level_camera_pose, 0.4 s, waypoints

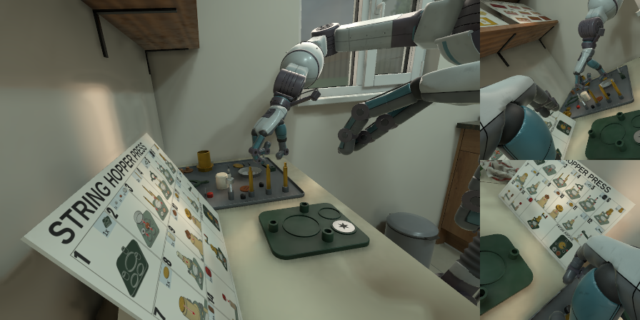R 78 210 629, 1 100 -4, -81 -1 -58, 29, tips 24 24 133, 24 92 135, 9 55 93. L 198 111 251, -27 89 35, 54 45 -71, 119, tips 21 14 152, 30 -130 154, 6 -130 154. Base. Camera 344, -2 30 95, 100 7 0
R519552407501600496419499442029t500500500i500500500m500500500 L550528313473589535554545429119t500500500i500500500m500500500 B500500500

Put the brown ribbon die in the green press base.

R505554424500600498433499425030t500501500i500501500m500500499 L549528313
